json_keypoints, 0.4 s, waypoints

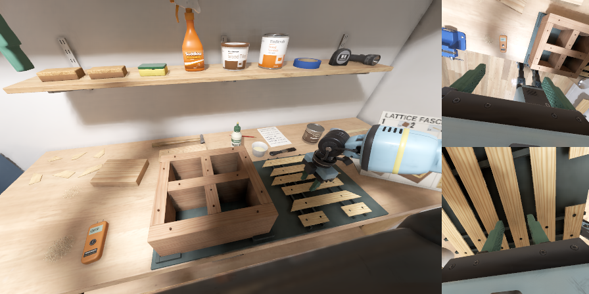R 397 -443 63, 0 1 -100, -100 0 0, 46. L 391 269 524, 0 0 -100, 0 -100 0, 110. Base. Head -12 40. Camera 108 -17 563, 75 -15 -64, -20 -98 0
{"right": {"points": [396.5, -443.5, 182.6, 429.9, -442.7, 62.7, 364.1, -442.4, 62.4]}, "left": {"points": [390.6, 268.7, 644.1, 390.8, 203.7, 524.1, 390.8, 333.7, 524.1]}, "base": [0.0, 0.0, 0.000], "head": [-0.202, 0.700]}

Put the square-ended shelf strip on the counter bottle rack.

{"right": {"points": [397.0, -443.3, 156.7, 430.4, -442.8, 36.9, 364.6, -442.0, 36.6]}, "left": {"points": [390.7, 268.6, 644.0, 390.9, 203.7, 524.0, 390.9, 333.7, 524.0]}, "base": [-0.1, -0.2, 0.000]}
